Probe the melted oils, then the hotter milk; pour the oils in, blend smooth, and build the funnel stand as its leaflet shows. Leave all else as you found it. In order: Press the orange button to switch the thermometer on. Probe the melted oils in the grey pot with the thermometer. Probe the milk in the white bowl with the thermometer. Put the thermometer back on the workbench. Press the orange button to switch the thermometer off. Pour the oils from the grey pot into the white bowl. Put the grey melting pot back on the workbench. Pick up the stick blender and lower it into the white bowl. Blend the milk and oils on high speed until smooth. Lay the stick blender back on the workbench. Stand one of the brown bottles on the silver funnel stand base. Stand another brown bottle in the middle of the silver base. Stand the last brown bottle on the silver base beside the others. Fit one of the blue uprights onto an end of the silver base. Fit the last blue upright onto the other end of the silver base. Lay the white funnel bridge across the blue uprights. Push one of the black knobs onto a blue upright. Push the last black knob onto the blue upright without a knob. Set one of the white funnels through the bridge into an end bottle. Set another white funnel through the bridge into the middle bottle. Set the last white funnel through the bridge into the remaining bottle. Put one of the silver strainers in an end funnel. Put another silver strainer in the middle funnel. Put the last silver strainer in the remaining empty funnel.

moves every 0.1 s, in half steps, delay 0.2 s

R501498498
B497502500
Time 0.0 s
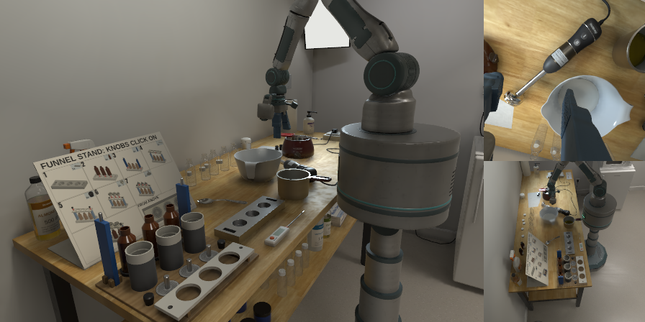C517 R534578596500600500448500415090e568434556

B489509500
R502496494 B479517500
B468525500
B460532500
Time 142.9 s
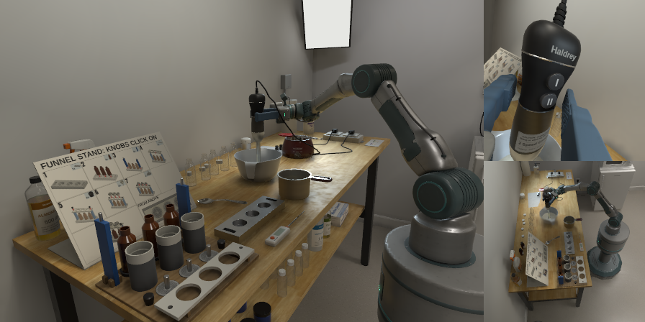C517 R505550597400500491491499600076e604518520

R495500486502468501500
R498500486500474503490
R503498480499484502500
R508498476
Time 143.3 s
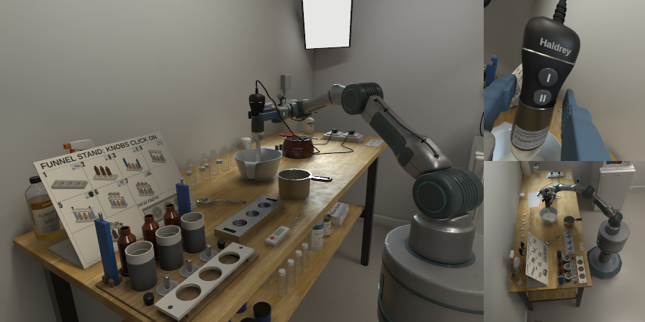C517 R504551594407501464464499593076e600533531

R509494479502498501500
hold
hold
R500498497500500500460
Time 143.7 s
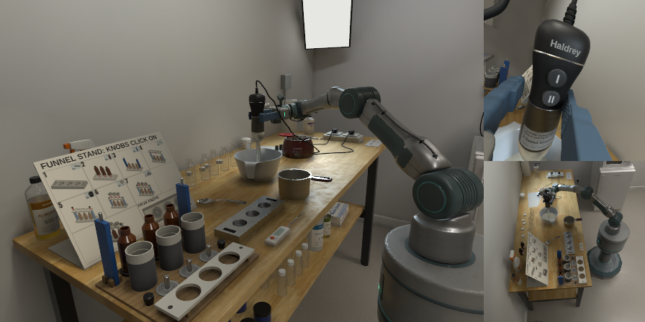C517 R505551591410500457457499590066e599535532

R501496496500500500460
R501496496500500500460
hold
R501496496500500500460
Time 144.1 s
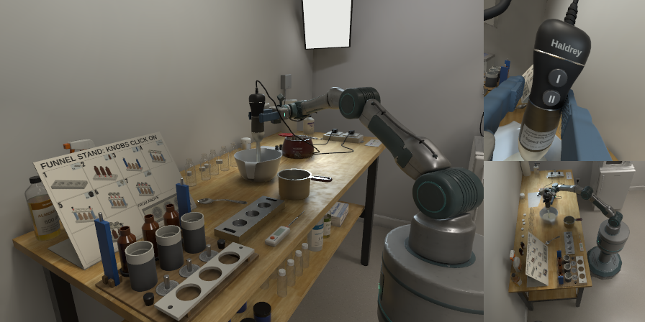C517 R505552591410501457457499590065e599535532

R501496496500500500490
R501496496500500500490
R501496496500500500490
hold
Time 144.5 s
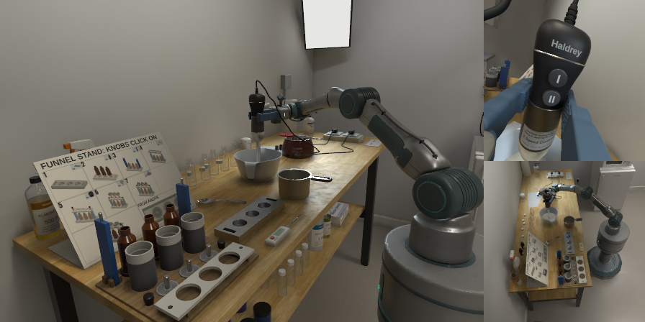C517 R505552591410501457457499590050e599535532

hold
hold
hold
R501484496
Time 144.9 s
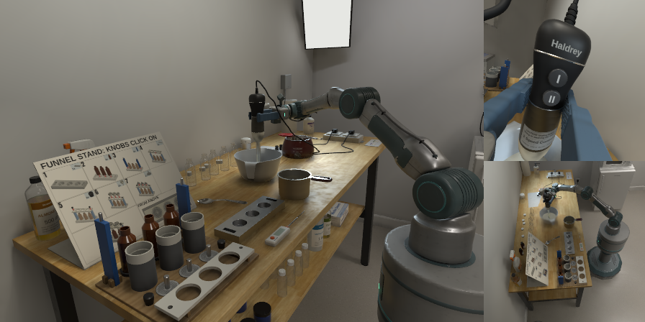C517 R505552591410501457457499590050e599535532

R501472496
R501460496
R504458495
R502452497
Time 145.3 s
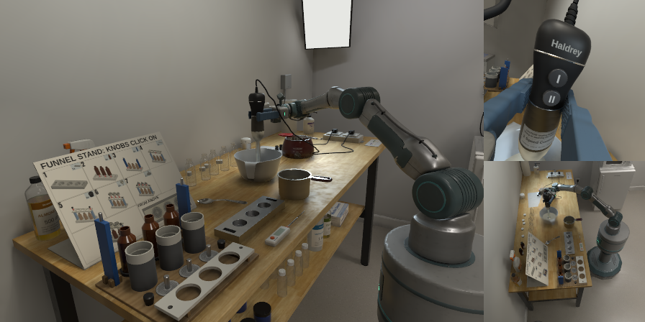C517 R504550591410500457457498590050e599535532

R502446497
R501444496
R502450494
R501468496
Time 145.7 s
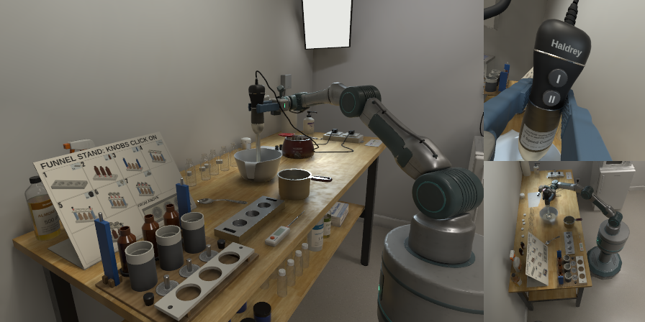C517 R505541591410501457457498590050e599533531

R501484496
hold
hold
R502494494498500499500
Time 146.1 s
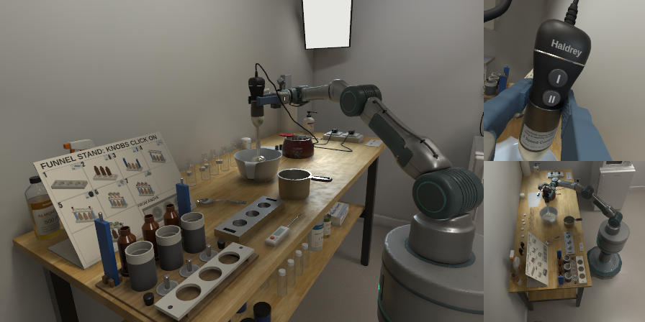C517 R505535591410501457457498590050e599533531

hold
hold
hold
hold
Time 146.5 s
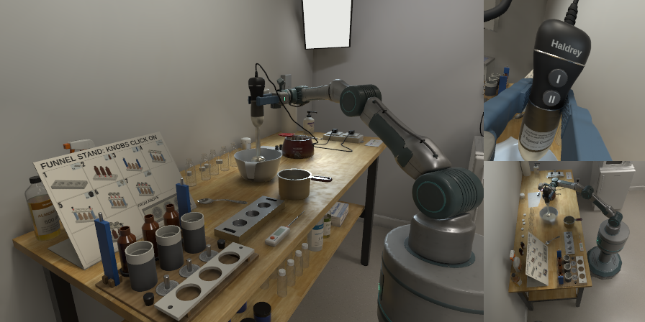C517 R505535591410501457457499590050e599533531

hold
hold
hold
hold
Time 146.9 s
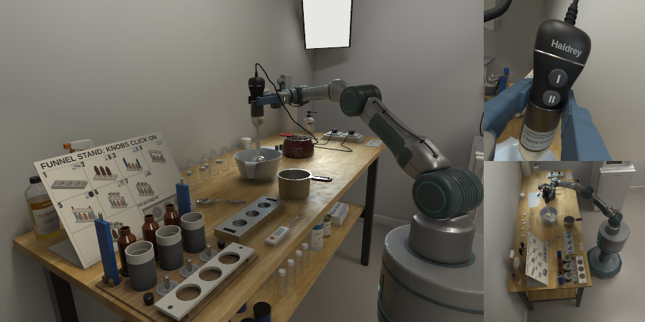C517 R505535591410501457457498590050e599533531

hold
hold
hold
hold
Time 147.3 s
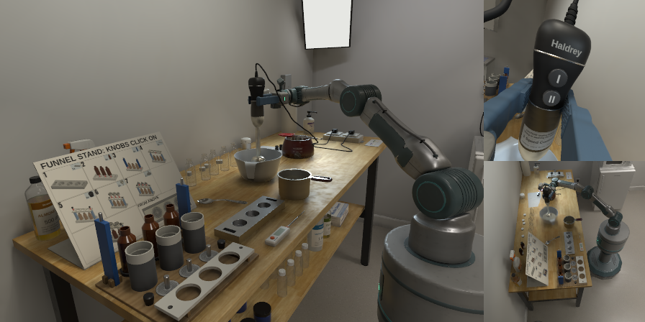C517 R505535591410501457457498590050e599533531

hold
hold
hold
hold
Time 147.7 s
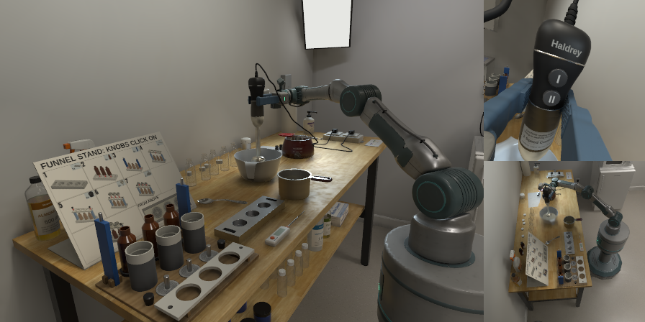C517 R505535591410501457457498590050e599533531

hold
hold
hold
hold
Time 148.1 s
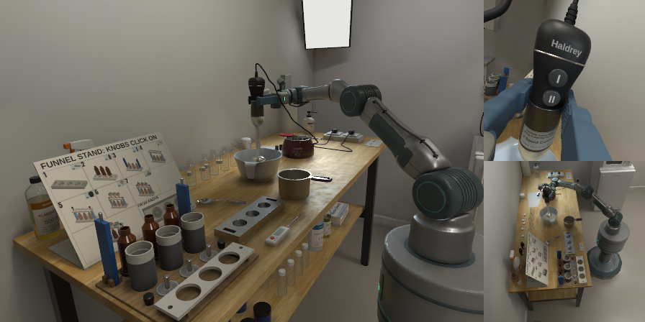C517 R505535591410501457457498590050e599533531

hold
hold
R502496494
hold
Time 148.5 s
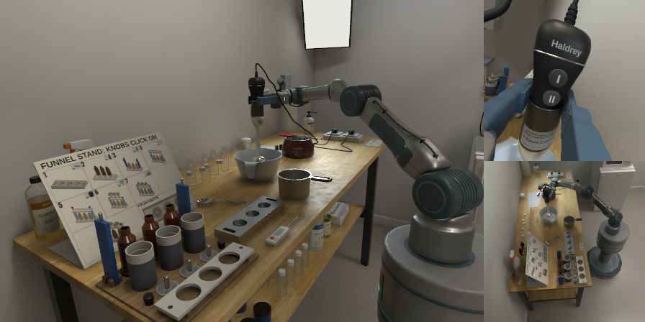C517 R505535591410501457457498590050e599533531

hold
hold
R500464493498504499500
R503434490500506497500
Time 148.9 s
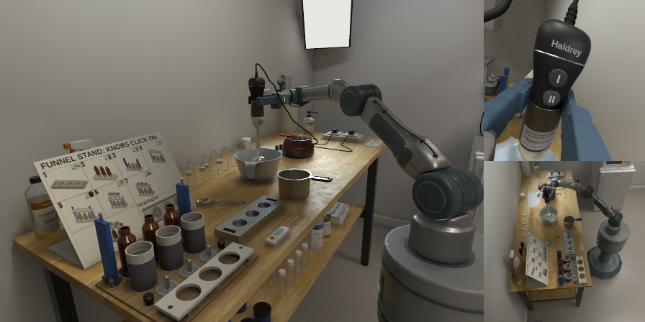C517 R505535591410501457457498590050e599533530

R524426475504504491500
R548446464511502483500
R572472452517500475500
R585492444520496470500
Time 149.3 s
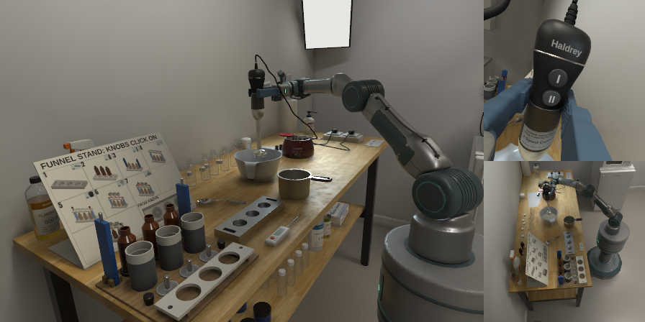C517 R506526589409504459459499591050e601527527

R584506446521494469500
R579512452523492467500
R573516457523490467500
R568520464521490469500
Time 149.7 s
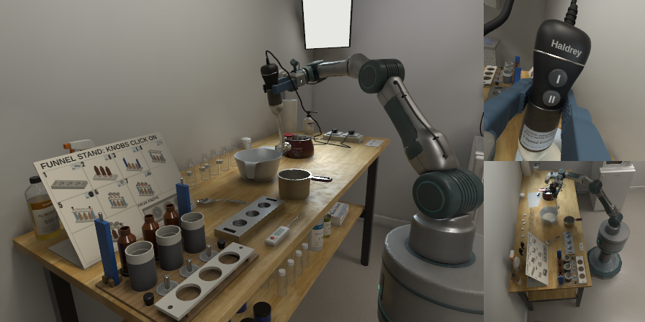C517 R522524579412526460458493590050e610511515

R560524471520488470500
R553526477520486470500
R546532482522482471500
R540534488523480473500
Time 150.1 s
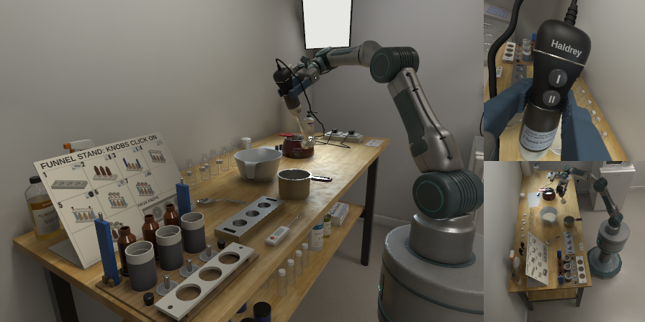C517 R536529572423551461450489586050e615504507

R534536491524480475500
R531538496523480477500
R527542498523478477500
R522544501523476480500
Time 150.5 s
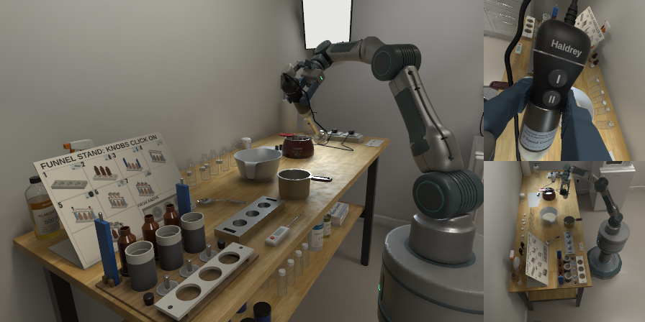C517 R545537570439570463437485576050e614502504

R516544505523474483500
R515546507523474483500
R513546510522472484500
R510546510523472487500
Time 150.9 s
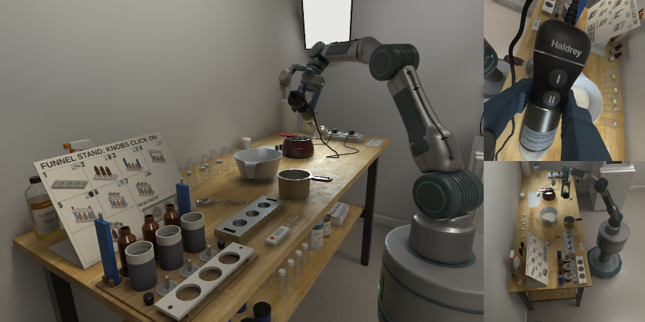C517 R549547571456583467422482561050e612502504

R507550510523472487500
R504550511523472490500
R503550512522470491500
R502552514520468493500
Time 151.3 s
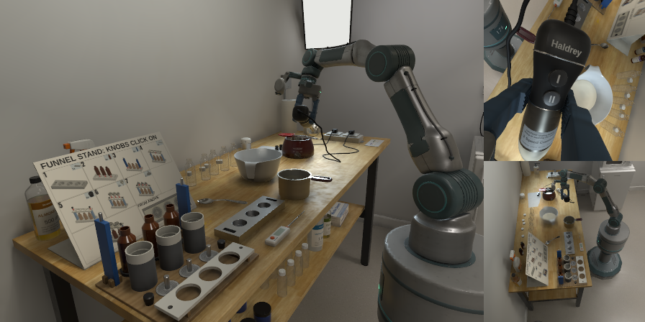C517 R551558574470592474410482540050e609503503

R500552513519468495500
R500552513519468495500
R500554510518468496500
R498556509517466498500
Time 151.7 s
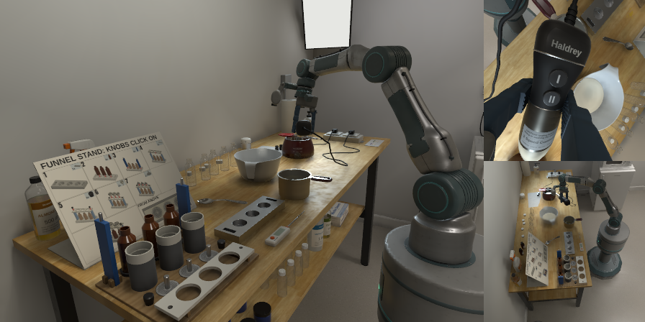C517 R551571577479596482403481515050e607503503

R500556507514466501500
R500556507514466501500
R500556507514466501500
R498556506514466501500
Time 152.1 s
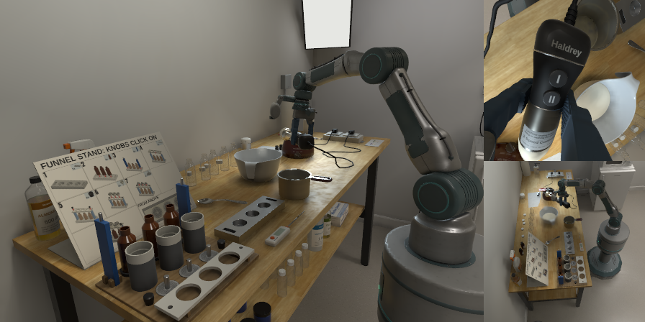C517 R550584580483598489403481487050e605504504

R499560504510474500500
R500562503507482500500
R502564501506490499500
R501558498
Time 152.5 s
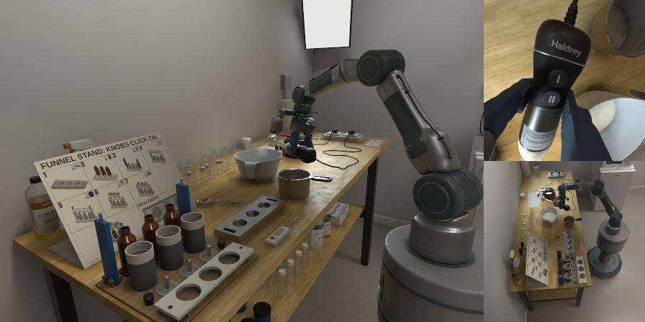C517 R550598582483598493409482463050e603506506

R501548496
R502536497
R502522497
R501512498
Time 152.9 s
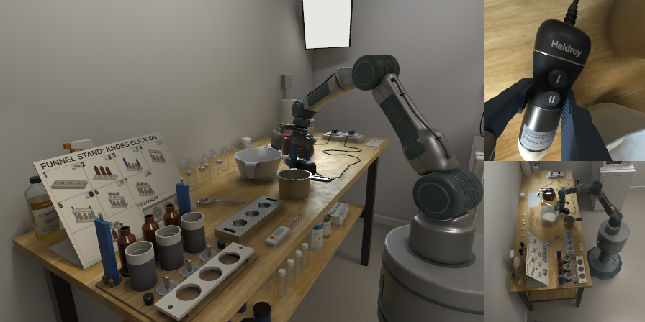C517 R550612582483598494411482459050e601509509

R501502498
hold
R502494497503498500500
hold
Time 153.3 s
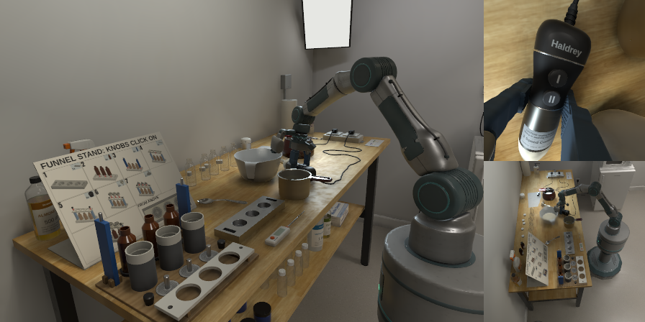C517 R550617582484598494411482459050e600511510

R501492498503500500500
hold
R501492498503500500500
R500496497
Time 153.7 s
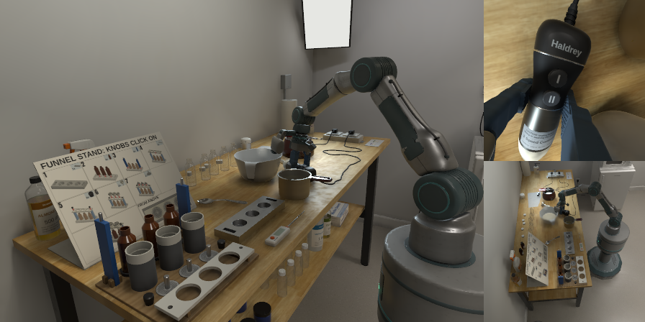C517 R550617582483598494411482458050e600511510

R501498496
hold
R501498498
hold
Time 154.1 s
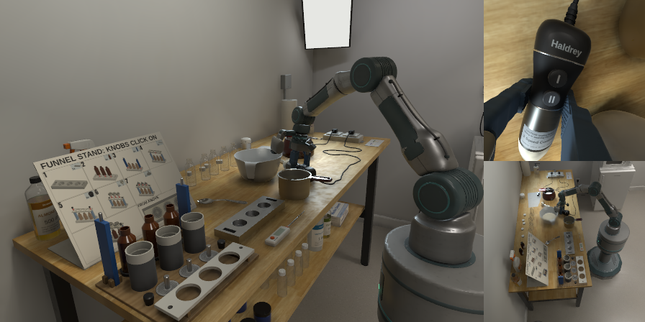C517 R550617582484598494411483458050e600511510

hold
R500502497502500501515
R498502496
hold
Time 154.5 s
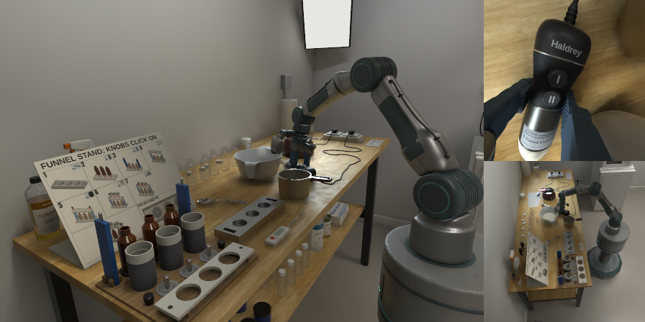C517 R550617582484598494411483458050e600511510

hold
hold
hold
hold
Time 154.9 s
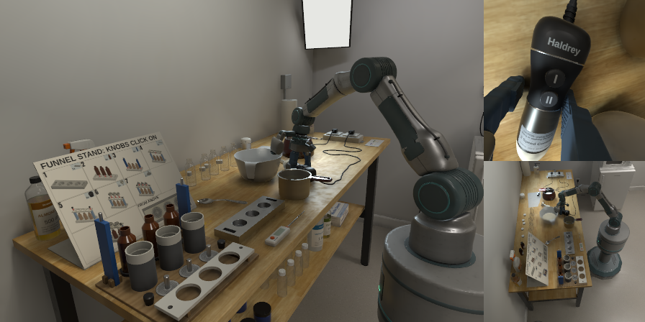C517 R549618582483598495411483458066e600511510

hold
hold
hold
R500496500
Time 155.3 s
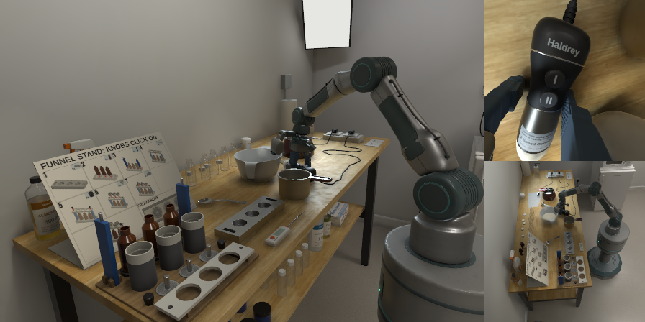C517 R549618582483598495411483458066e600511510

hold
hold
hold
R498480496
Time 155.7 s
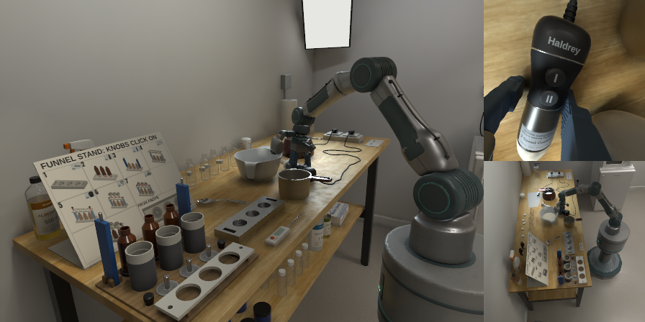C517 R549618582483598495411483458066e600511510

R495458494500500500504
R495432494
R498420493501504498497
R500424487501516496500
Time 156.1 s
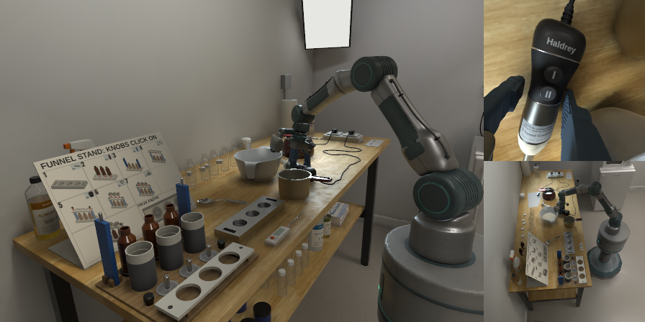C517 R549614582483598495411483458067e601510509

R500438477499526494489
R499446472499532492500
R500450470499534492494
R500454470502534491500
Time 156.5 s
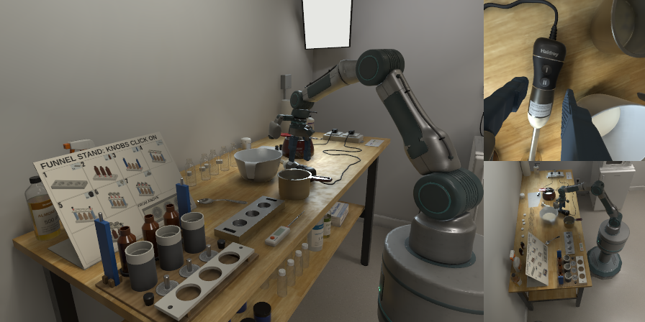C517 R548599580485599497407485468058e602505503

R503454470502534491494
R501454468499534492500
R502454471499534492495
R502454471499534492500
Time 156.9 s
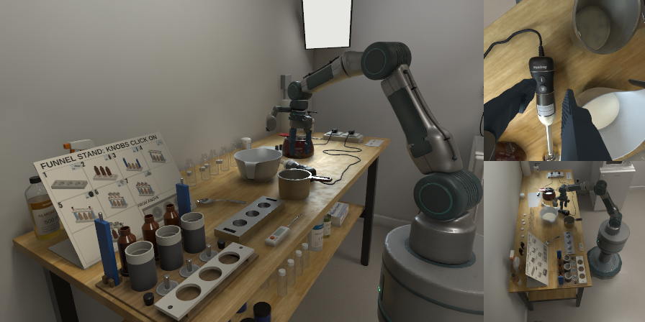C517 R548590574491600500401491492046e603500496

R502456471500532493497
R501464476500526493500
R499472482501518496500
R500484490500510497500
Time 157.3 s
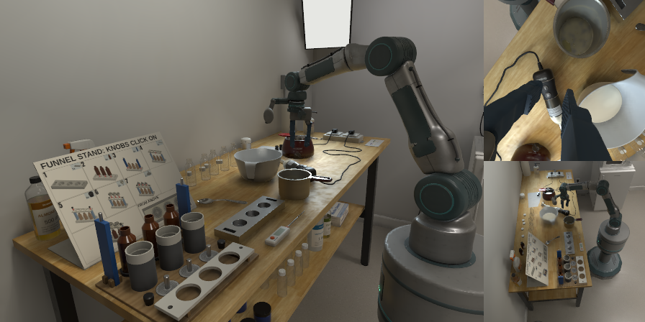C517 R549581568497600501402497517038e604498491

R502494494
hold
hold
hold
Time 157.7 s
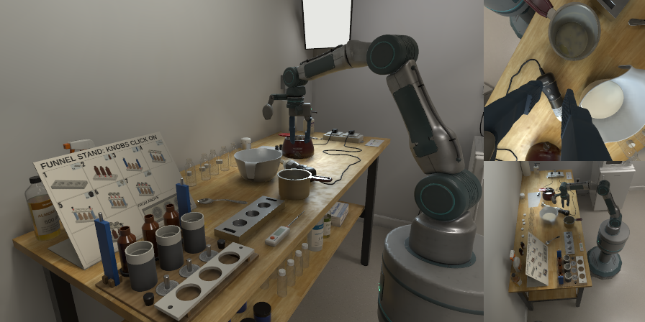C517 R549577566500600502403499526038e604497489

B501506500
B502516500
B504527500
B506537500
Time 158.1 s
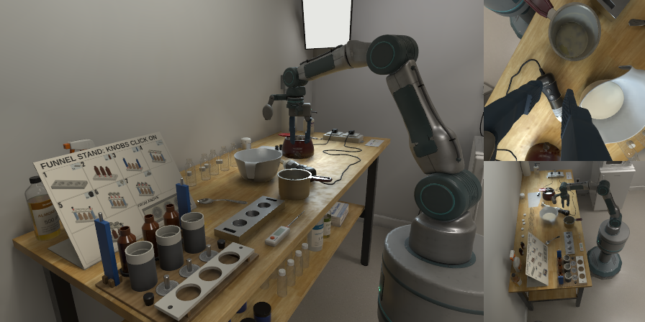C517 R548577566499600501403499526038e604497489

B508547500
B510555500
B511561499
B511566499
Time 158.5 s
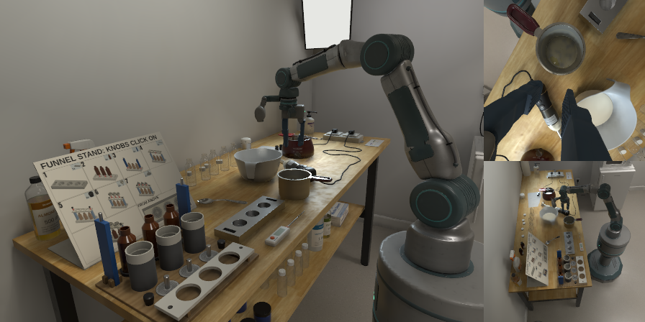C517 R539577554499600501403499526038e594497477

B511568500
B511568500
B511566500
B511562500
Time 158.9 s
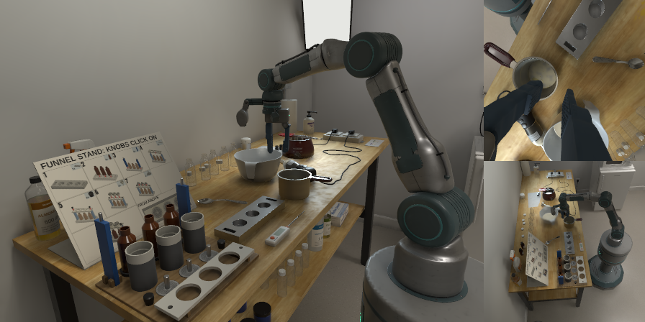C517 R521577533500600501403499526038e576497457

B510555500
B508548500
B506539500
B505529500
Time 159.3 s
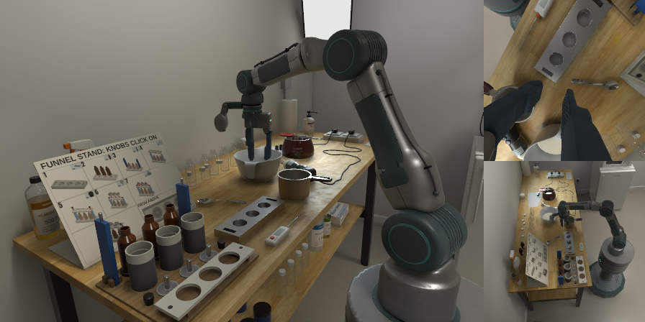C517 R503577513500600502403499526038e559497437

B503517500
hold
hold
hold
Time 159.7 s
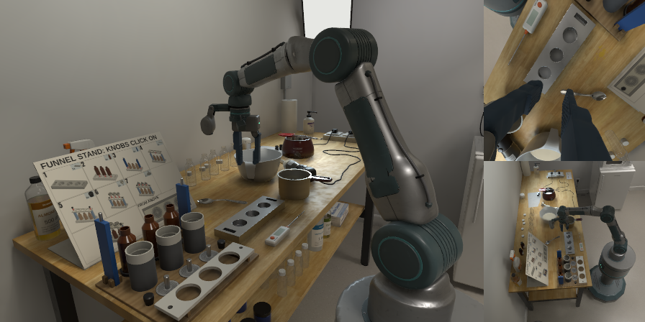C517 R495577503500600502403499526038e551497427

hold
hold
R485492481502510501500
R467488465502520501500
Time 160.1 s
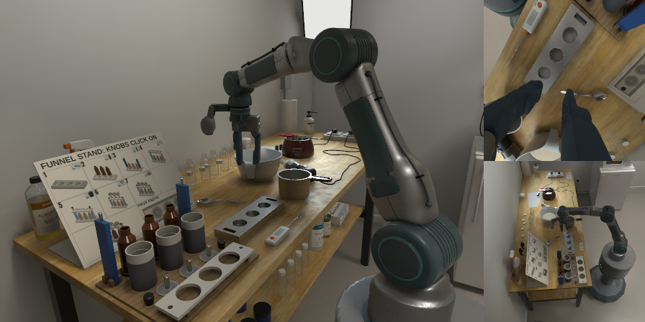C517 R495577504500600501403499526038e551497427

R449484448503528502500
R441482442503534502500
R439482438502536504500
R439482438502536504500
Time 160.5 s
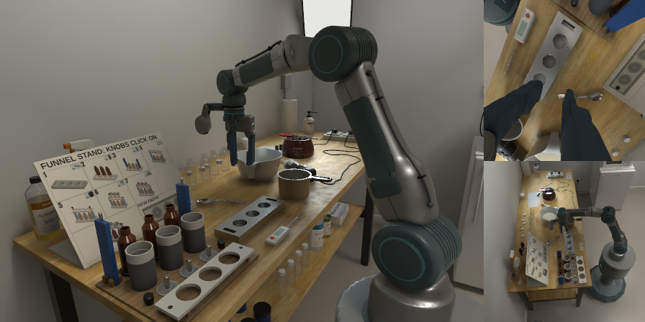C517 R489576498499600503407498538038e549496424

R441482439502536504500
R441482439502536504500
R441482439502536504500
R439482438502536504500
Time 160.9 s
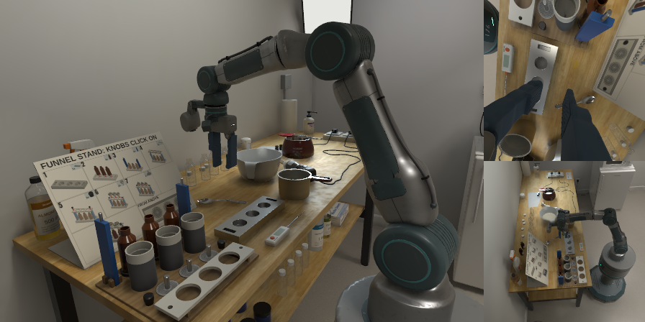C517 R476573486498600505421495561038e546495418

R439482438502536504500
R439482441502536504500
R439482441502534504500
R439486441502534504500
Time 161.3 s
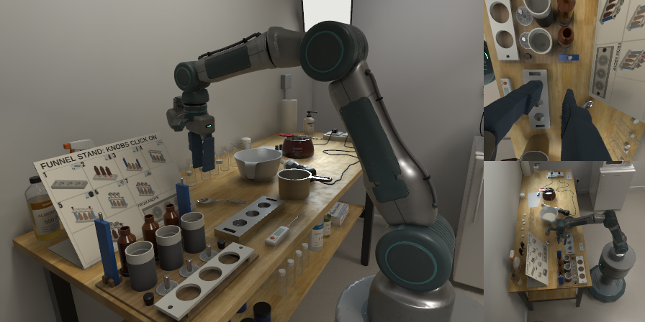C517 R463569473497600508440492580038e542496414

R441498439502536504500
R447516444502534504500
R464550462500522503500
R483576482500510503500
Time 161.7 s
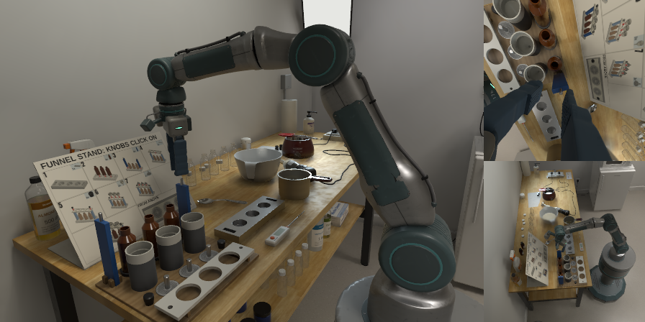C517 R450567461497599510463489592038e536497411

R498576496
R504554498
R504528498
R503510500
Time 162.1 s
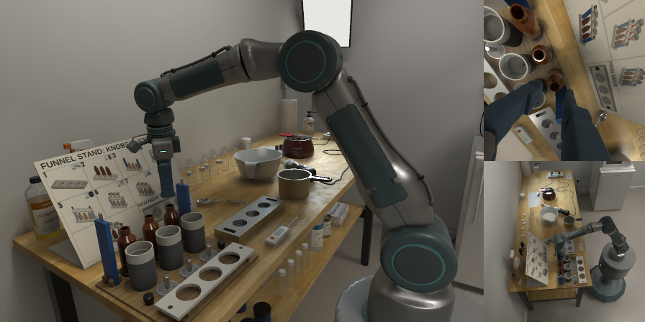C517 R444581456497599511473488596038e531500410

hold
hold
hold
hold
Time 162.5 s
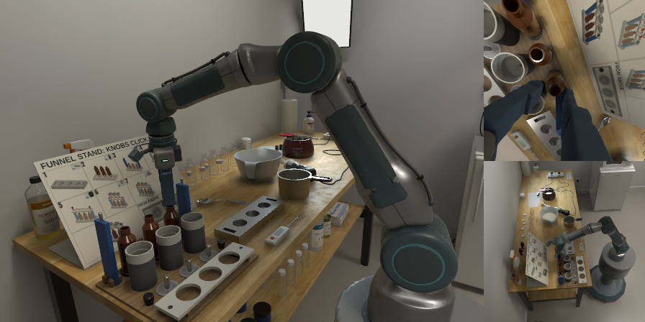C517 R444585456497599511473488596038e531500410

hold
R503498500
hold
hold
